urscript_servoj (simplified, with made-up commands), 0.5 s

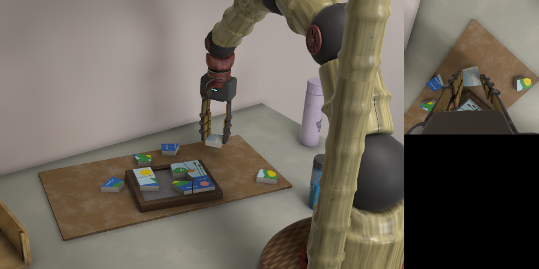R joints 24 38 33 57 0 50 42, 687 -298 86, 1 -1 -100, -92 -40 -1, 46. Torso joints 360. Camera -343 728 851, 64 -61 -47, -67 -74 4
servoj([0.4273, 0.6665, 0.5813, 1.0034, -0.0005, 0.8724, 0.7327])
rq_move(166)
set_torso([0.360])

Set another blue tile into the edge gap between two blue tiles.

servoj([0.2956, 0.5730, 0.6317, 1.1125, 0.0019, 0.8140, -0.2309])
rq_move(177)
